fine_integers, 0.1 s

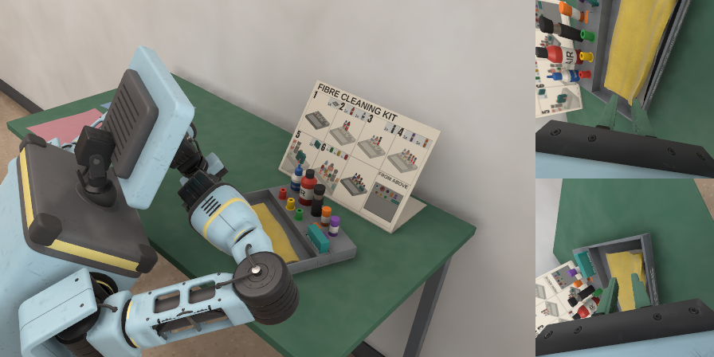R 479 -71 90, 60 -1 -80, -80 1 -60, 23. L 480 114 89, 60 1 -80, -80 -1 -60, 24. Base. Camera 83 -956 920, 36 75 -56, 91 -40 6
47917,-7051,8976,-18453,18630,-6176,2343,48009,11370,8945,-18615,18446,-6098,2411,0,0,0

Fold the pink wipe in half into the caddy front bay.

48288,-7030,10639,-19348,19538,-4963,2642,48288,11345,10577,-19487,19317,-4897,2411,-1,17,1
